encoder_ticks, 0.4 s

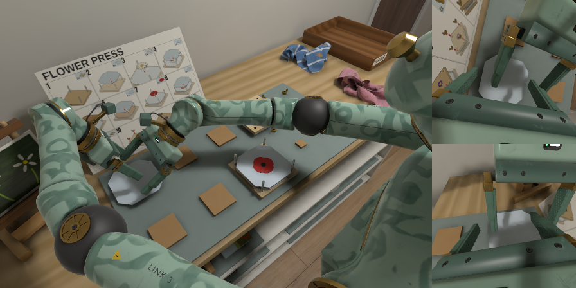R joints 89 -12 -70 45 -98 54 -66, 624 240 75, 11 83 -55, 99 -4 14, 110. L joints 103 28 -80 41 -109 117 -116, 666 239 74, -14 -45 -88, -99 5 13, 110. Torso joints 184. Base. Camera 173 319 595, 55 -41 -73, -63 -78 -3
3065,1907,1249,2557,928,2667,1298,110,3215,2371,1135,2516,803,3376,732,110,184,0,0,2048

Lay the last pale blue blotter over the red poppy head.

3031,1886,1251,2508,940,2644,1250,109,3180,2359,1139,2499,807,3336,733,110,184,0,0,2048
